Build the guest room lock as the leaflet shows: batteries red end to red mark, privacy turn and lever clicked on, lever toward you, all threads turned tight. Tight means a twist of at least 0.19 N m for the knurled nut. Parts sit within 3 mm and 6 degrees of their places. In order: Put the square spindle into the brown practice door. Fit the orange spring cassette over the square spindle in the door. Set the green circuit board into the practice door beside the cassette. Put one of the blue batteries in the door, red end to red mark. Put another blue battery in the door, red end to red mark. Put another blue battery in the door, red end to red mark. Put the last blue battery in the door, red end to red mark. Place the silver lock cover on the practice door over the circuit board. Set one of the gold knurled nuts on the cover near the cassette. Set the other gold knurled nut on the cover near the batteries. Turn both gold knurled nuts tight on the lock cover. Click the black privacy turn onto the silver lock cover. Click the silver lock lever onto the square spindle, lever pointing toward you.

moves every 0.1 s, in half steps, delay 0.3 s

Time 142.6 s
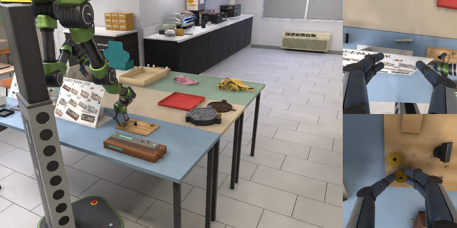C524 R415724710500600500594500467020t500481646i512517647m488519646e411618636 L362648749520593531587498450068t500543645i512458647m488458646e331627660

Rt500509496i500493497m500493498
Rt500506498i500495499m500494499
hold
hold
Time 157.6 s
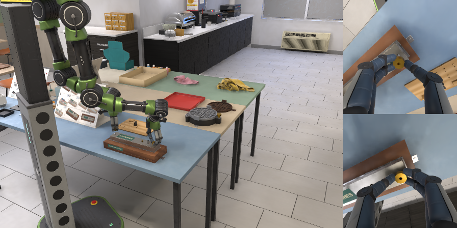C524 R475708615500600500565500424016t500483645i512515646m488517645e403630593 L415702650500600500473500596015t500516645i512484646m488485647e345629674

hold
hold
L497500501
hold
hold
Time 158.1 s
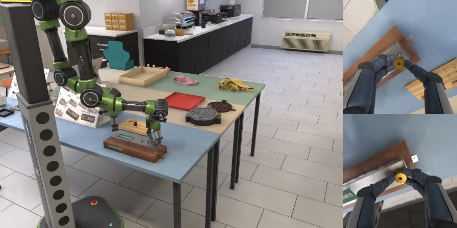C524 R475708615500600500565500424016t500483645i512515646m488517645e403630593 L415703650499600500473500596015t500516645i512484646m488485647e346629674

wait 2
L496502500
L496506500
L496510500
L496512500
L498510499
L498508499
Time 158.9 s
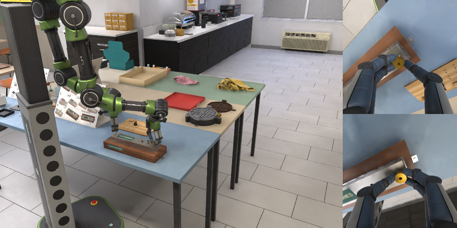C524 R475708615500600500565500424016t500483645i512515646m488517645e403630593 L415703650499600500473500596015t500516645i512484646m488485647e346629674

L497508501
L497508501
L497508501
L498508499
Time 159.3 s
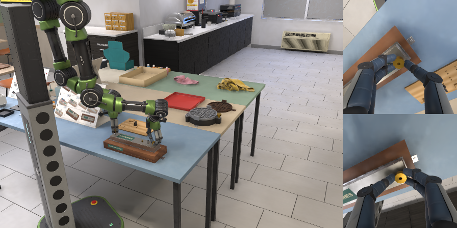C524 R475708615500600500565500424016t500483645i512515646m488517645e403630593 L415705650499600500473500596015t500516645i512484646m488485647e346629674

L497508501
L497508501
L497506501
Lm500510496
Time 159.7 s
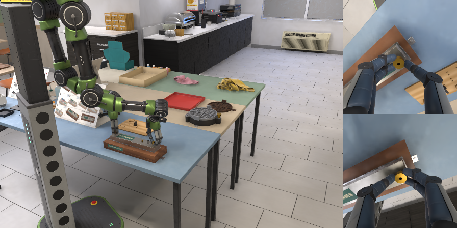C524 R475708615500600500565500424016t500483645i512515646m488517645e404630593 L415707650499600500473500596015t500516645i512484646m488485647e347628673

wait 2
R498502499498550499500t500511496i500492498m500492498 L498502499501548498500t500490496i500509497m500511496
R499502497498598499500 L498504499501598498500t500489496
R499500497500636500500 L498504499501636498500
R499500497501648498500 L498502499501648498500
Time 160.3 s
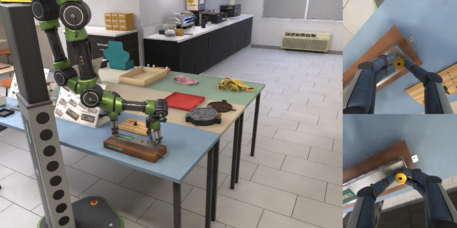C524 R475708615500600500565500424016t500483645i512515646m488517645e404630593 L415708650499600500473500596014t500516645i512484646m488485646e347628673

R499502497501652498500 L498502499503650499500
R499502497501650498500 L500502500503650499500
R498500499502636496500 L498502499501636498500
R496500498502620496500 L498502499499622497500
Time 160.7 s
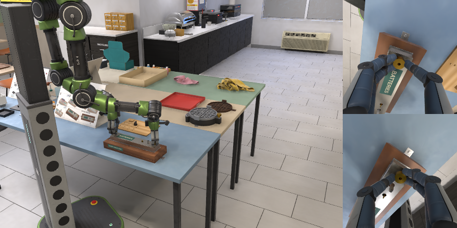C524 R475708615500600499516499401015t500483645i512514646m488516645e393630592 L415708650500600499526501597014t500516645i512485646m488486646e338630678

R498502499502602496500t500508497i500496498m500494498 L498502499500602496500t500492498i500506499m500507498
R498502499502568496500t500503499i500499499m500498499 L500502500500568496500t500498499i500502499m500502499
R498500499501526498500t500499500i500501500m500501500 L499502502499526497500t500501500i500499500m500499500
R498500499498474499500t500498500i500502500m500502500 L499502502500474500500t500502500i500498500m500498500
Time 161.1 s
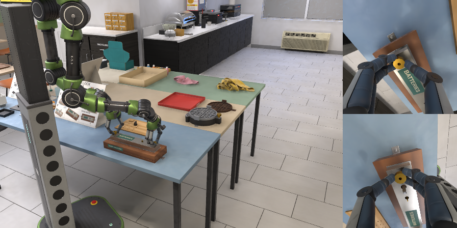C524 R476708614499600499430499428015t500482645i512513646m488516646e382629590 L415708650499600500593501537014t500516645i512485646m488486646e327630684

R500500500498434499500t500497500i500504500m500504500 L497502501500434500500t500503500i500497500m500497500
R499498502500404500500t500497500i500505500m500505500 L497500501501404498500t500504500i500495500m500495500
R499496502503382499500m500503500 L497498501501382498500t500505500i500494500m500494500
R499494502503364499500t500498499 L500496500501366498500t500506500
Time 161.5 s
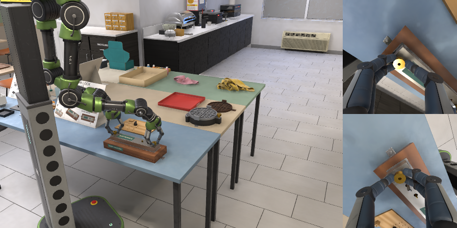C524 R475708614500600500416500446019t500480645i512515646m488517645e379628589 L415708650500600500599500515018t500518645i512483646m488484646e324629686

R502494501503354499500t500499500i500503501 L498496499501356498500t500503500
R502494501502352501500i500503501m500501501 L498496499502352501500
R501496503502350501500i500503501m500502501 L498496499502350501500t500499500
R499494502501366503500t500504500i500496500m500497501 L500496500501366503500t500495500i500504500m500504500
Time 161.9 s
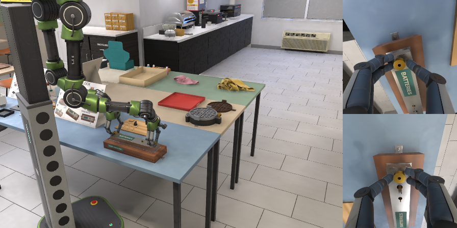C524 R475708614500600499465499406026t500477645i512519646m488521646e386629591 L415708650500600500570500571028t500524645i512478646m488478646e332630682

R497496501501410503500 L497496501502410501500t500494500
R497496501499456502500t500505500i500495500m500495500 Lt500496500m500504500
Rt500504500i500496500m500495500 Lt500496500i500504500m500504500
R498496499498512499500t500501500i500499500m500499500 L496498500499514502500t500496500m500504500
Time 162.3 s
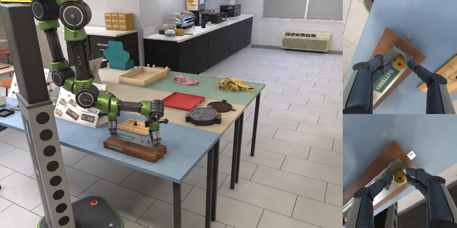C524 R475708615501600500548500412028t500477645i512521646m488522646e400630593 L415708650501600500492500600029t500524645i512477646m488478646e344629675

R498498499500560500500t500505498i500497499m500497499 L498498499499560502500i500504500
R498498499500606500500t500509496i500494497m500494497 L500500500499606502500t500499500i500501500m500501500
R498498499500636500500t500510496i500494497m500493497 L500500500500636500500t500494498i500504499m500504499
R500498500500646500500t500510496i500494498m500492497 L498498499501646498500t500489495i500507497m500507497
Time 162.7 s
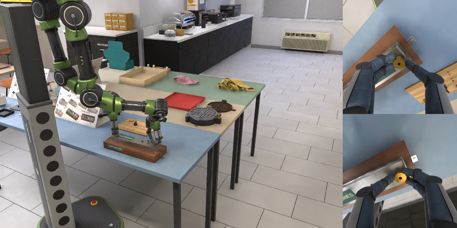C524 R475707615500600500563500422019t500481646i512516647m488518647e403630593 L415707650501600501475500597019t500519645i512482646m488483646e346629673

R500498500501650498500 L498498499501650498500t500488495
R500496500501646498500t500511496i500494498 L498498499501646498500t500487495i500508497m500509497
R498496499502632496500t500510497m500492498 L498498499501632498500i500507498
R498496499500618496500 L498498499499618497500
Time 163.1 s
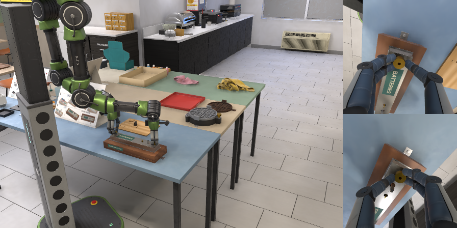C524 R475708615499600499499499400016t500482644i512514645m488516646e392630592 L415708650499600500542501591016t500518645i512484646m488484646e337630678

R498496499500594496500t500506498i500496499m500495499 L498496499499596497500t500493498i500504499m500505499
R500496500500558496500t500501500i500499500m500499500 L498496499499560497500t500499500i500501500m500501500
R500498500499514497500t500499500i500501500m500502500 L497496501499514497500t500501500i500499500m500499500
R498498499499464497500t500497500i500503500m500503500 L497498501499462497500t500503500i500498500m500498500
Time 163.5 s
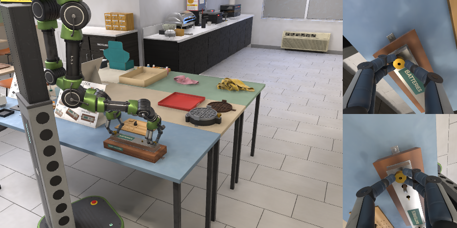C524 R476708614498600500427498432015t500483644i512514645m488515646e381628590 L415708650499600501594501533015t500517645i512485645m488485646e327630685

R499498502500426500500t500496499i500504499m500504499 L497498501498426499500t500503499i500496499m500496499
R499498502500398500500i500503500 L499500502498398499500t500503500
R499498502500376500500i500502500 L500500500501378498500i500497500m500497500
R499498502503362499500i500503500m500502500 L500500500501362498500t500501500m500498500
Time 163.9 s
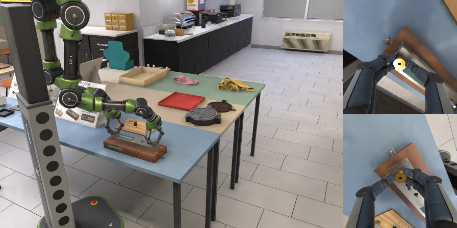C524 R475707614500600500416499446019t500481645i512515646m488518646e379628589 L415708650500600501599500516019t500519645i512483646m488483646e324629686

R500498500503352499500t500499501i500504501m500502501 L500498500503354499500t500501500i500498501m500497501
R500498500502350501500t500499501i500504501m500502501 L497498501502350501500t500502500
R498498499501350503500t500498501i500503501m500502501 L497498501502350501500i500498501
R496498500501372503500t500503501i500497501m500496501 L497498501502372501500t500496501i500503501m500504501
